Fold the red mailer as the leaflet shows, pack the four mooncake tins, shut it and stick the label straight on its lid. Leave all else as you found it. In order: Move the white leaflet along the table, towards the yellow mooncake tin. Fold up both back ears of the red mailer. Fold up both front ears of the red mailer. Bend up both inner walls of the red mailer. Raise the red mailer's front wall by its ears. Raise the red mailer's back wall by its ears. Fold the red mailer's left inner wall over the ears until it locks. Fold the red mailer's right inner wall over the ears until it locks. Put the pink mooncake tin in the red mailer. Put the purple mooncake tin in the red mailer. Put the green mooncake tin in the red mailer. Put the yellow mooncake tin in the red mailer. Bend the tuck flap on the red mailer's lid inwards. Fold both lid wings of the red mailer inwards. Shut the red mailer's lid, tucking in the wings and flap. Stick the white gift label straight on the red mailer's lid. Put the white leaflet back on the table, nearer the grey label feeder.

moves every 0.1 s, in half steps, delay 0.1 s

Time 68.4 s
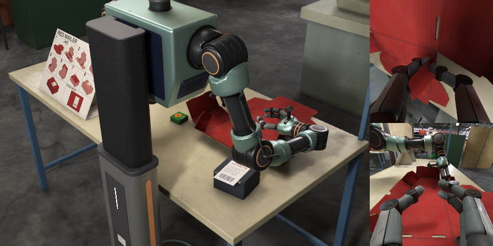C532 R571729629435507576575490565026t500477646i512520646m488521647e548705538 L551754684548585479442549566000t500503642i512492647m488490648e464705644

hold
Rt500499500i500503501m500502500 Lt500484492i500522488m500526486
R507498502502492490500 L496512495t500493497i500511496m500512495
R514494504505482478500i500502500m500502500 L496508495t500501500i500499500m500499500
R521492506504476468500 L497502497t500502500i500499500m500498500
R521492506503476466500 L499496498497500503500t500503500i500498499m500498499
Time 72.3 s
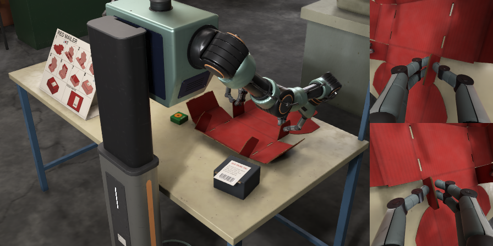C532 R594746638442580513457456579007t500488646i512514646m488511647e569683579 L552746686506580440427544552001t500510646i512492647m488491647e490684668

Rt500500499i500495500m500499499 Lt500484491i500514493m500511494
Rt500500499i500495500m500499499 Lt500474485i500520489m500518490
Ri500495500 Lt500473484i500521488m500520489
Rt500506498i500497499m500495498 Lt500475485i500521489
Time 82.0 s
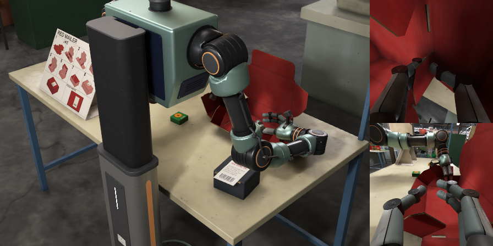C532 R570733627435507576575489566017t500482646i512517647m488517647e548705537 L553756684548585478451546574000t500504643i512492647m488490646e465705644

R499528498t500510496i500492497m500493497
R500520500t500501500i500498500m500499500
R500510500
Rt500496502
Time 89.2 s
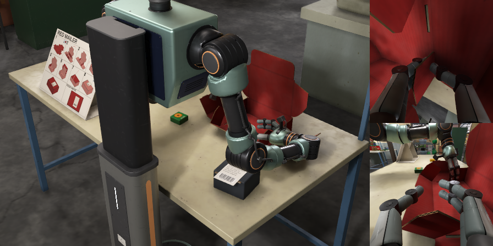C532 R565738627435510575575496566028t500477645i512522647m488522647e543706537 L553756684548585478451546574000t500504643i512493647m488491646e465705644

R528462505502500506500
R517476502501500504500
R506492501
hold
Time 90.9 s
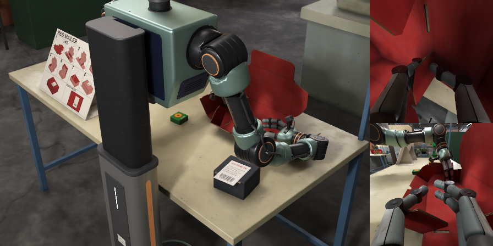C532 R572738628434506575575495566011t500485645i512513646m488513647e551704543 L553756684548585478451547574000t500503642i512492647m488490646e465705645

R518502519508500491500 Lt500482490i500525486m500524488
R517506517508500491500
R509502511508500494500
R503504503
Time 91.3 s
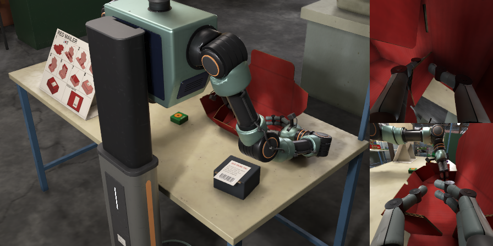C532 R575738631434507575574489566012t500484646i512513647m488513647e554703547 L553756684548585478451547574000t500502641i512491648m488489647e465705645

Rt500501499
Lt500484491m500525487
R500504500t500501499
R504504507505500496500t500501500
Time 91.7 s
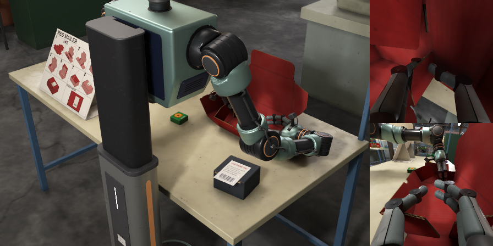C532 R576738632434507575574486566012t500485645i512514647m488513647e555703547 L553756684548585478451547574000t500502641i512491648m488489647e465705645

R509502514508500494500
R510504515509500492500
R508504516509500492500
R508506516509500492500
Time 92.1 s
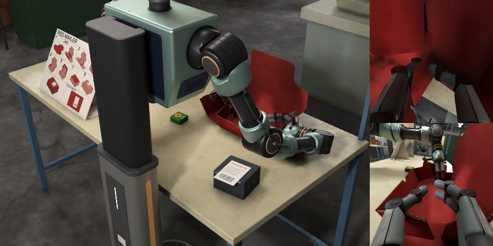C532 R578738635434507575573481566011t500486645i512514647m488513647e557702550 L553756684548585478451547574000t500502641i512491648m488489647e465705645

R508508516509500492500
R508512516
R507514515t500499500 Lt500484492i500526485
R505516512498500504500
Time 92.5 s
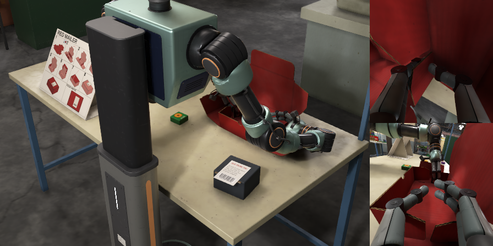C532 R580738638434507575572476565010t500486645i512514647m488513647e560699554 L553756684548585478451547574000t500502641i512491648m488489647e465705645

R501516507494500508500t500498501
R498516504492502512500t500497501
R497516500490502513500
R497514497
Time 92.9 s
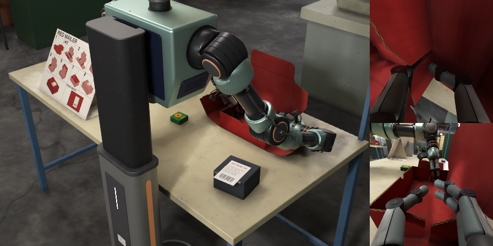C532 R582740641434507575573485566010t500486646i512514647m488513647e563697558 L553756684548585478451547574000t500502641i512491648m488489647e465705645

hold
Rt500497500
Rm500501500 Lt500485492i500527485m500526486
Lt500489494i500521489m500520490
R495508497501500502500 L496510498t500496498i500507497m500507497
R495508497500500503500 L497504497500500503500t500501500i500499500m500499500
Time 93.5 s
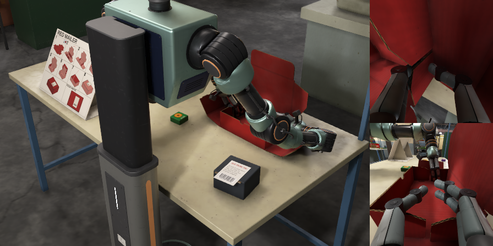C532 R582741641434508575574488567012t500485645i512514647m488514647e564696559 L553756684548585478451547574000t500502641i512491648m488489647e465705645

R495508497500502503500 L496494495500498500500t500502500i500498500m500498500
R495508494500502503500 L496480493498496501500t500503501i500498500m500498500
L496460493498494504500t500504500i500497499m500497499
L496446493499492506500t500517502i500487498m500490499
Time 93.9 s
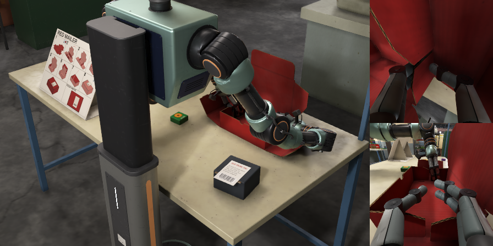C532 R582741641434508575574490567013t500484646i512514647m488514647e563697559 L552755684548585478450547573001t500505641i512487648m488486647e464705644

Rt500500501 L495440491498490507500t500527503i500481498m500482499
Rt500501500 L494438492498490507500t500524503i500482499m500484500
L484432500498492507500t500514502i500489500
L473434512498496507500t500506501
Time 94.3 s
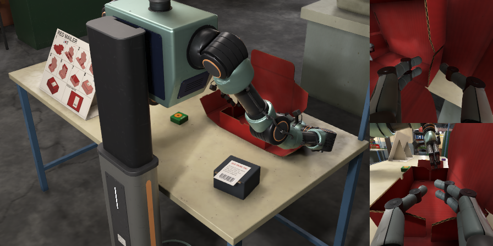C532 R582741641434508575574490567013t500484646i512514647m488515647e563696559 L551742682546587481443545569039t500528644i512471646m488471646e466705641

L461440525496500508500
L448446538494504508500
L439460548490506506500
L432478556485506504500
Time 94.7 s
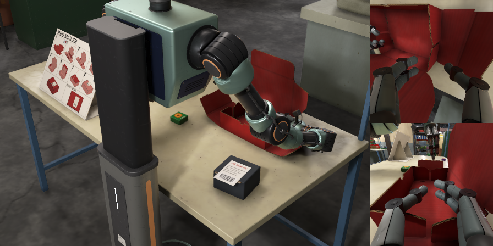C532 R582741641434508575574490567012t500485646i512514647m488515647e563696559 L543729687541589479440543567049t500533645i512467647m488467647e463704650

Rm500499500 L432496559483506501500
L434512558484506500500
Rm500499499 L443536553489504496500
L451558551493502495500
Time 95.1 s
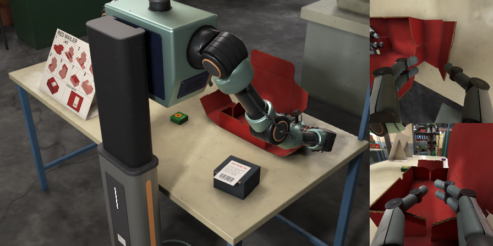C532 R582741641434508575574490567012t500485646i512514647m488514647e563696559 L528727700538587468442550565049t500534645i512467647m488467647e449698668

L454570548493500495500
L458568546495500497500
L473540527497500497500
Rm500500501 L489514509
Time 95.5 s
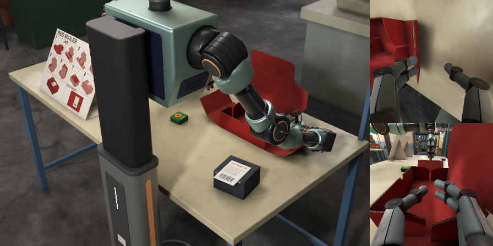C532 R582741641434508575574490567011t500485646i512514647m488514646e563696559 L518741710541583462444555562049t500534645i512467647m488467647e441695674

hold
L502498496
hold
hold
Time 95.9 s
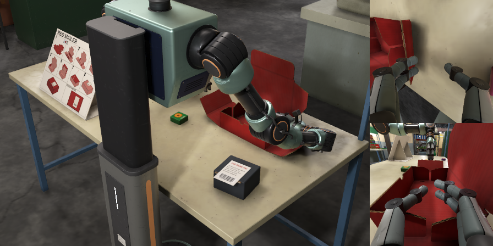C532 R582741641434508575574490567012t500485646i512514647m488514647e563696559 L517743712541583462445556562049t500534645i512467647m488467647e441694674

L502500499
L504500499
hold
hold
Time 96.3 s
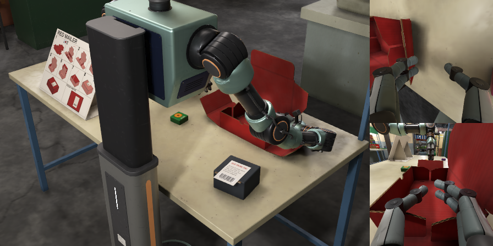C532 R582741641434508575574490567012t500485646i512514647m488514647e563696559 L518743712541583462445556562049t500534645i512467647m488467647e441695674

hold
L500516497
R495506494 L502532496
R496504495 L501540494499498498500
Rm500499499 L504536492497498497500
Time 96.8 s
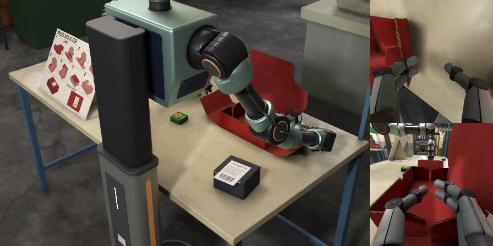C532 R582741641434508575574490567012t500485646i512514647m488514647e563697559 L518747711541583462445556562049t500534645i512467647m488467647e442695673

R495504494503500503500 L515522480492500494500
L530504467487500487500
R498504494 L536496459479500481500
Rt500500499 L534496459475500476500
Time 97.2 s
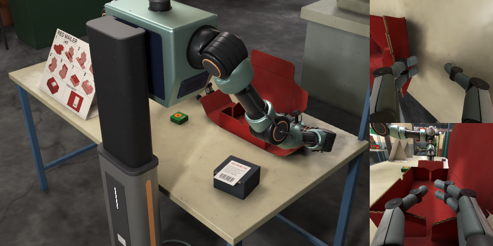C532 R582741641434508575574490567012t500485646i512514647m488514646e563697559 L521752707546578457448563558049t500534645i512467647m488467647e444697671

L533496462474500475500
L535496461474500475500
L538496458474500475500
Rt500499501m500500501 L541496455475500476500
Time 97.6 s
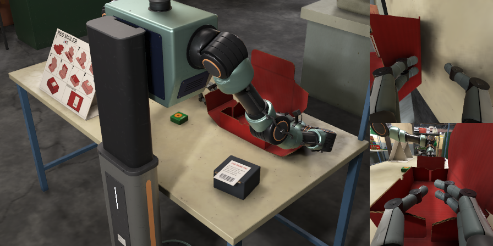C532 R582741641434507575574490567011t500485645i512514647m488514646e563696559 L529751699558559444460581544049t500534645i512467647m488467647e448697670

L536492459478500480500
Rt500503499i500497499m500498499 L532484463480500483500
Rt500507498i500495498m500494498 L527476470492500494500
Rt500505499i500497499m500496499 L525468471505500503500
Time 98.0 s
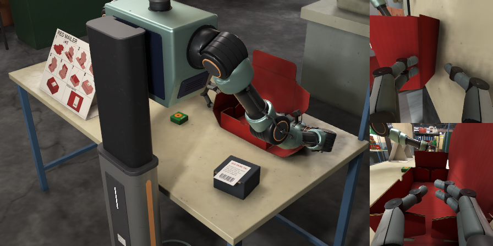C532 R582741641434507575574490567012t500485645i512513646m488514647e563696559 L537748690566538435475593528049t500534645i512468646m488467647e454698668

Rt500501500 L524468470515500511500
Ri500501500m500501500 L526474468521500519500
Rt500498500i500502500 L528480468526500525500i500498501
Rt500498501i500502501 L525486471527500527500
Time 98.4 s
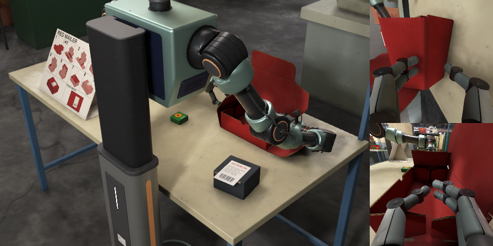C532 R582741641434507575574490567005t500489644i512510645m488512646e563696559 L542742684562548439468587536049t500534645i512468646m488467647e453701662

Ri500502501 L525490471527500527500
Rm500501501 L524492472529500525500
Rt500499500 L525496471529500525500i500499500
L522500474525500524500
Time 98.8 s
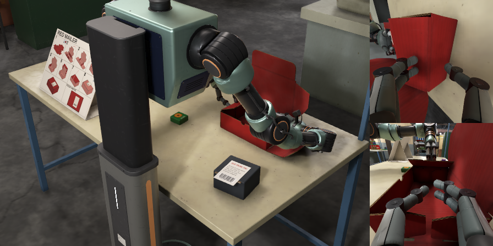C532 R582741641434507575574490567008t500487645i512512646m488513646e563696559 L548741678551571452452570553049t500534645i512467647m488467647e459704653

Ri500501500 L514500483516500516500
hold
L500500500501500502500
L498500501i500501500
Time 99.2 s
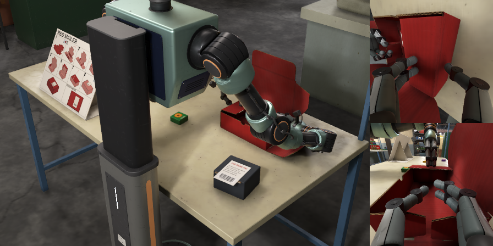C532 R582741641434507575574490567010t500487645i512513646m488514647e563696559 L551741675542582461445557561050t500534645i512466647m488467647e467704646

hold
hold
L503510495508498504500t500496500i500505500m500504500
R496502495t500499500 L505520491515498506500t500495500m500505500
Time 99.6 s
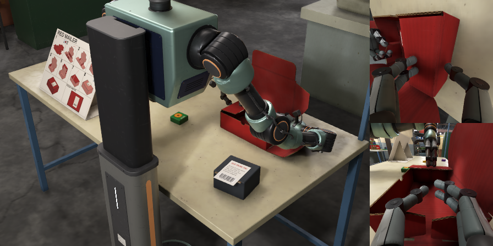C532 R582741641434507575574490567010t500486645i512513646m488514647e563696559 L551741675542582461445557561050t500534645i512465647m488467647e467704646

R496502495 L504524489517496504500t500495500i500500499m500505500
L502524493517494502500t500495500i500498500m500499500
L499524496517492496500t500495499i500505499m500504499
L493526498519490492500
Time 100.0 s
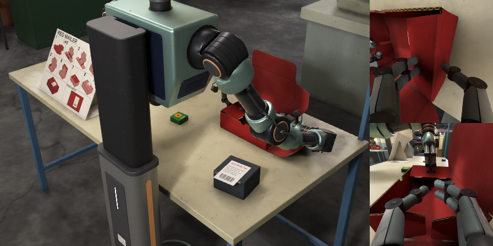C532 R582741641434507575574490567011t500486645i512513646m488514647e563697559 L551745674541587472442549565044t500529645i512467646m488470647e468705639

Rt500501500i500499500m500499499 L493526498517490489500i500507499m500506499
L494522499512490490500t500497500m500505500
L494520502511492488500t500496500i500504500m500505500
Rm500499500 L494520502511492488500t500495499i500504500
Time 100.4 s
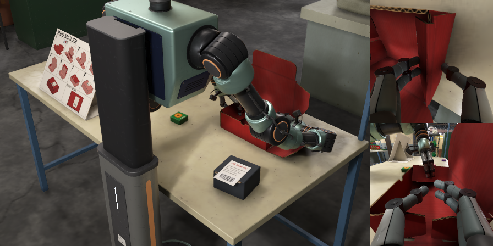C532 R582741641434507575574490567010t500486645i512513646m488513646e563697559 L551750674549586485440545566036t500526645i512472646m488474646e463707630

L494516502509494492500t500494499i500505500m500506499
Ri500501500 L496510501507496496500t500494498i500506499m500508498
L496508501506496498500t500495499i500506499m500509498
Rt500499500 L496506501t500495499i500507499m500510498
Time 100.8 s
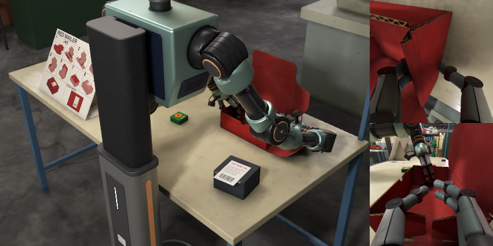C532 R582741641434507575574490567009t500487645i512513646m488513646e563697559 L550753675554584493440544567028t500520644i512475646m488476646e459708626

R496502498 Lt500495499i500507499m500511498
Rm500500501 L494504502t500494499i500508499m500512498
L494504502t500493498i500508498m500512497
Rt500501500i500499500m500499500 L494504502500500500500t500492498i500508498m500513497
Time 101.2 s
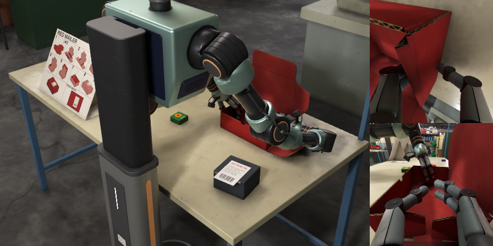C532 R582741641434507575574490567010t500486645i512513646m488514646e563697559 L550754675555583495440544567022t500518644i512479646m488478646e458708625

Lt500491497i500508498m500513496
Lt500491497i500508498m500514496
Lt500490497i500508498m500514496
Rt500499500i500501500 Lt500489497i500508498m500514496
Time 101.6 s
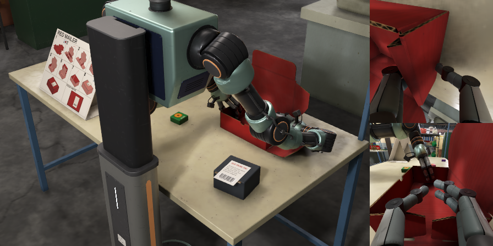C532 R582741641434507575574490567009t500486645i512513646m488513647e563697559 L549754676555583496440543567015t500515643i512483645m488482646e458708625

Lt500488496i500508498m500514495
Lt500487496i500508498m500515495
L502498499t500487495i500508498m500515495
Lt500486494i500508497m500516494
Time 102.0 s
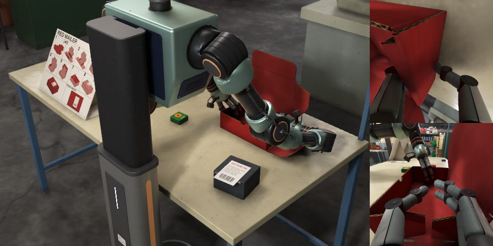C532 R581741641434507575574490567010t500486645i512513646m488513647e563697559 L549754676555584495439543567008t500512643i512488644m488486645e457708625

Rt500501500 Lt500485493i500508497m500516493
Ri500499500 Lt500488495i500506498m500514495
Lt500495498i500502499m500505498
R497502497502500499500 L499498498t500501500i500499500m500499500
Lt500502500i500498500m500498500
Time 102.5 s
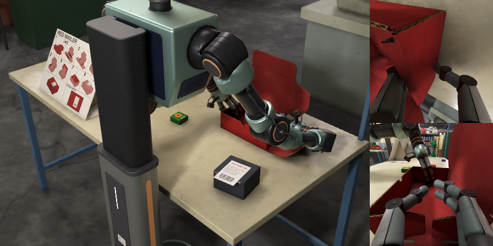C532 R582741641434507575574490567010t500486645i512513646m488513647e563697559 L549754676555584495440543567007t500512643i512489645m488486646e458708626

Lt500503500i500497500m500497500
Ri500501500 Lt500503500i500497500m500497500
Lt500503500i500498499m500498499
Rt500499500 Li500499499
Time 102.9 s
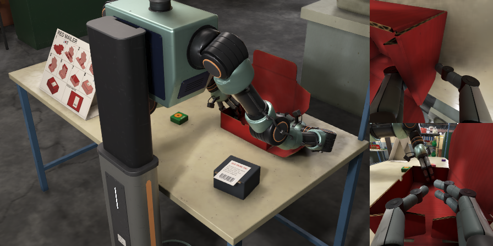C532 R582741641434507575574489567010t500486645i512513646m488513647e563697559 L549754675555583495440544567016t500516644i512484645m488481646e458708625

Rm500500499
L496498501
L494498502i500502499
Rt500502500i500499500m500499500
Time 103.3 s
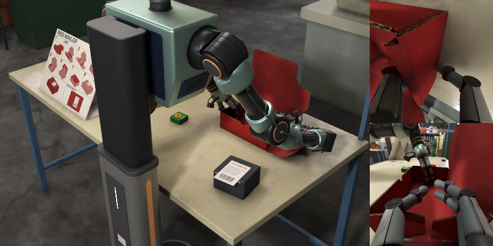C532 R582741641434507575574489567011t500485645i512513646m488513646e563697559 L549754676555583495440544567019t500517644i512482645m488480646e457708625

Rt500504499i500497499m500497500 Lt500499500m500502499
Rt500504499 Li500503499
Rt500502499
Rt500499500i500501500m500499500 Lt500498500i500501501m500503500
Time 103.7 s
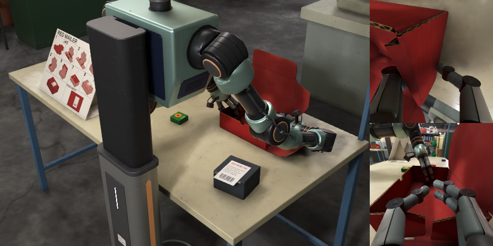C532 R582741641434507575574489567006t500489644i512511645m488512646e563697559 L549754676555583495440544567018t500517644i512483645m488481645e457708626

Rm500501500 Lt500487495i500509498m500511497
Rt500498501 Lt500478489i500516494m500518493
Ri500501501 Lt500478489i500517493m500518493
Lt500480490i500514495m500517494
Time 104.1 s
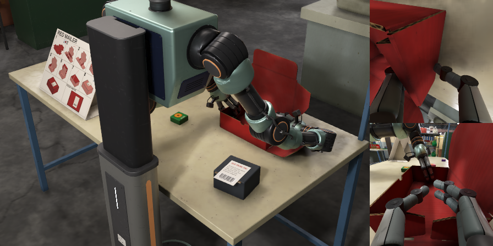C532 R582741641434507575574489567008t500487645i512512646m488513646e563697559 L548754676555584495439543567006t500510642i512489643m488486644e457708626

Li500513495m500517494
Rt500499500
Lt500480490i500514494m500518493
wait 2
L499508498
L499516498
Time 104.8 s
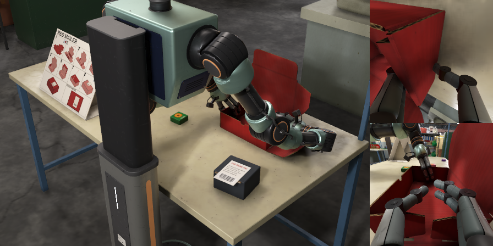C532 R582741641434507575574489567010t500486645i512513647m488513646e563697559 L548755676555583495440543567005t500510642i512490644m488487645e457708626

Ri500501500 L499520498
R497502497 L499526498499498498500
L497528497499494490500t500483491i500516493m500520491
L496530495502492483500t500482490i500516493m500519491
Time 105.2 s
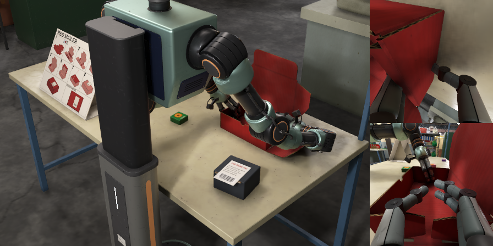C532 R581740641434507575574489567010t500486645i512514647m488513646e563696559 L549756676557582497440545566003t500508641i512489644m488485646e457708626

L495530494501490476500
Ri500499500 L494532492503488469500
Rt500501500 L494534492503486463500
L494534492503490463500
